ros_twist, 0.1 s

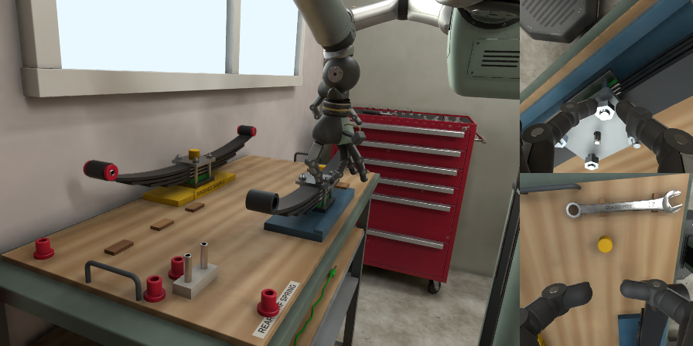R 456 -299 189, 0 -1 -100, -100 0 0, 23, tips 0 -21 128, 23 98 133, 0 20 131, -23 102 129. L 345 132 114, 6 -6 -100, 69 73 -1, 16, tips 0 18 145, 23 -88 140, 0 -15 146, -23 -90 139. Base. Camera 150 967 343, 39 -89 -26, -91 -41 5

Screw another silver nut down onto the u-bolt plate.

right_twist: {linear: {x: -0.001, y: 0.006, z: 0.002}, angular: {x: 0.00, y: 0.00, z: 0.00}}
right_gripper: {position: 0.023}
right_thumb: {thumb_x: 0.000, thumb_y: 0.000, thumb_z: 0.000}
right_index: {index_x: 0.000, index_y: 0.000, index_z: 0.000}
right_middle: {middle_x: 0.000, middle_y: 0.000, middle_z: 0.000}
right_ring: {ring_x: 0.000, ring_y: 0.000, ring_z: 0.000}
left_twist: {linear: {x: 0.002, y: 0.006, z: -0.002}, angular: {x: 0.12, y: -0.13, z: -1.95}}
left_gripper: {position: 0.004}
left_thumb: {thumb_x: 0.000, thumb_y: 0.000, thumb_z: 0.000}
left_index: {index_x: 0.000, index_y: 0.000, index_z: 0.000}
left_middle: {middle_x: 0.000, middle_y: 0.000, middle_z: 0.000}
left_ring: {ring_x: 0.000, ring_y: 0.000, ring_z: 0.000}
cmd_vel: {linear: {x: 0.000, y: 0.001}, angular: {z: 0.01}}
